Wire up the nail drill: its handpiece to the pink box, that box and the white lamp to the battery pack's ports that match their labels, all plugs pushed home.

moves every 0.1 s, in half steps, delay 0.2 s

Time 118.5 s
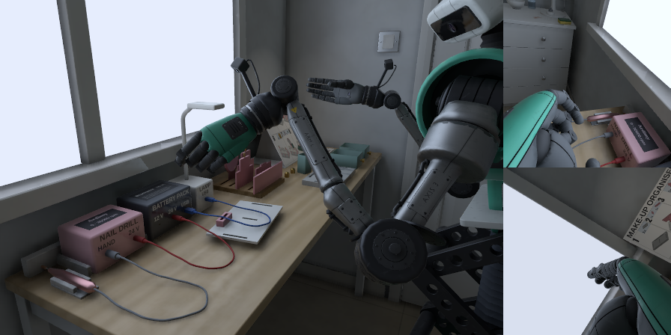C517 R554517534408484465464499593096t515488623i521606624m504606625r487607622l472604602e663588511 L471544417435567536549500587029t516484607i516422608m506456574r490460566l478461559e553570372

done
